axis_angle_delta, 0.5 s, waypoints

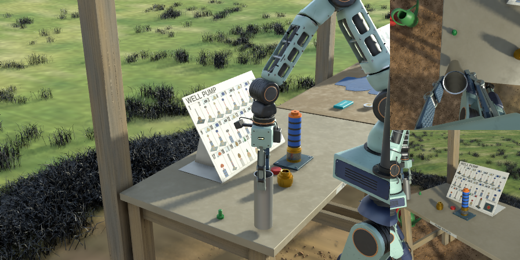R 204 351 981, 0 0 -100, 68 -73 0, 58. Base. Camera -872 1195 1656, 81 -46 -35, -51 -86 -4

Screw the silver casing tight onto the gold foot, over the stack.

position: 8.4 -9.7 9.6; rotation: -0.05 0.03 1.00 30.8; gripper: 4.8
base: 0.0 0.0 0.0
